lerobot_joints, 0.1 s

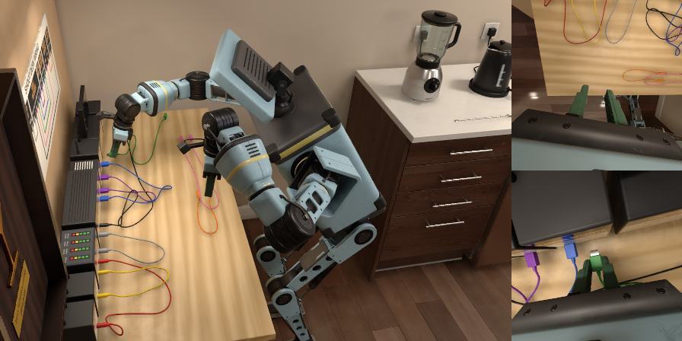R joints 118 42 -84 75 75 -75 35, 689 -310 60, 35 0 -94, 0 -100 0, 19. L joints 148 58 -71 113 115 -115 50, 410 287 320, 13 -3 -99, -22 -98 0, 31. Torso joints 332. Base. Camera 566 1364 1184, -20 -78 -59, -97 22 5
{"right_j1.pos": 117.9, "right_j2.pos": 42.0, "right_j3.pos": -84.4, "right_j4.pos": 75.2, "right_j5.pos": 75.0, "right_j6.pos": -74.9, "right_j7.pos": 34.5, "right_grip.pos": 17, "left_j1.pos": 147.6, "left_j2.pos": 58.1, "left_j3.pos": -71.0, "left_j4.pos": 112.9, "left_j5.pos": 115.0, "left_j6.pos": -114.9, "left_j7.pos": 50.1, "left_grip.pos": 28, "t1.pos": 332.2, "forward.pos": 0.0, "left.pos": 0.0, "turn_left.pos": 0.0}

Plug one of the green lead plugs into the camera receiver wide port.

{"right_j1.pos": 117.8, "right_j2.pos": 42.0, "right_j3.pos": -84.4, "right_j4.pos": 75.2, "right_j5.pos": 74.9, "right_j6.pos": -74.9, "right_j7.pos": 34.6, "right_grip.pos": 9, "left_j1.pos": 147.5, "left_j2.pos": 58.1, "left_j3.pos": -71.0, "left_j4.pos": 112.9, "left_j5.pos": 115.0, "left_j6.pos": -114.9, "left_j7.pos": 50.0, "left_grip.pos": 28, "t1.pos": 332.2, "forward.pos": 0.0, "left.pos": 0.0, "turn_left.pos": 0.0}
